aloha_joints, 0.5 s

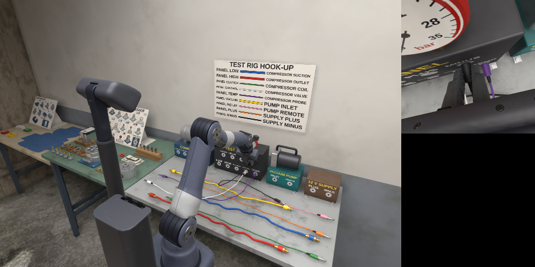R joints 6 35 76 4 39 -8, 658 -53 938, 50 -1 -86, -1 -100 0, 13. Torso joints 410. Base. Camera -466 -441 1643, 77 49 -41, 52 -85 -3
[0.108, 0.611, 1.327, 0.077, 0.677, -0.146, 0.12, 0.410, 0.000, 0.000, 0.000]

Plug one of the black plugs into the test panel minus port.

[0.107, 0.611, 1.326, 0.076, 0.679, -0.145, 0.27, 0.410, 0.000, 0.000, 0.000]
